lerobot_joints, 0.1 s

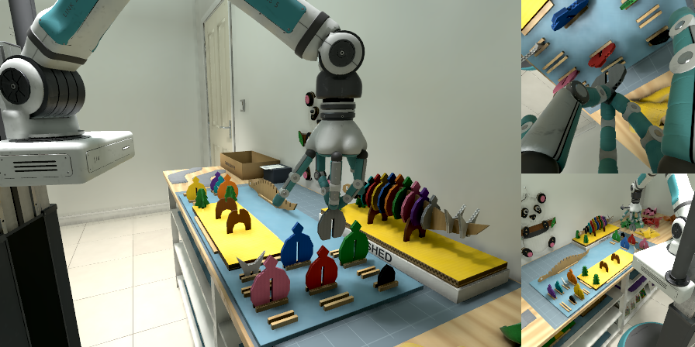R joints 18 39 88 0 53 55, 631 -188 202, 0 -1 -100, 29 -96 1, 3, tips 0 -8 145, 93 -30 143, 6 8 146, -6 8 146, -100 -32 140. Torso joints 750. Base. Camera 434 -670 371, 12 97 -22, 99 -13 -1
{"j1.pos": 18.1, "j2.pos": 39.0, "j3.pos": 88.1, "j4.pos": -0.3, "j5.pos": 52.7, "j6.pos": 55.4, "grip.pos": 2, "thumb_x.pos": 0.0, "thumb_y.pos": -8.3, "thumb_z.pos": 145.2, "index_x.pos": 92.9, "index_y.pos": -30.4, "index_z.pos": 143.3, "middle_x.pos": 6.1, "middle_y.pos": 7.9, "middle_z.pos": 145.7, "ring_x.pos": -5.8, "ring_y.pos": 7.8, "ring_z.pos": 145.6, "little_x.pos": -99.9, "little_y.pos": -32.5, "little_z.pos": 140.0, "t1.pos": 750.0, "forward.pos": 0.0, "left.pos": 0.0, "turn_left.pos": 0.0}

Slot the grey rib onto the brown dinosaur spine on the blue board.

{"j1.pos": 12.7, "j2.pos": 35.6, "j3.pos": 91.4, "j4.pos": -0.3, "j5.pos": 53.0, "j6.pos": 60.9, "grip.pos": 3, "thumb_x.pos": 0.0, "thumb_y.pos": 11.9, "thumb_z.pos": 130.9, "index_x.pos": 88.9, "index_y.pos": -29.4, "index_z.pos": 145.3, "middle_x.pos": -5.6, "middle_y.pos": -7.8, "middle_z.pos": 133.1, "ring_x.pos": 5.5, "ring_y.pos": -7.6, "ring_z.pos": 132.3, "little_x.pos": -99.7, "little_y.pos": -32.4, "little_z.pos": 140.5, "t1.pos": 749.9, "forward.pos": 0.1, "left.pos": 0.0, "turn_left.pos": 0.0}
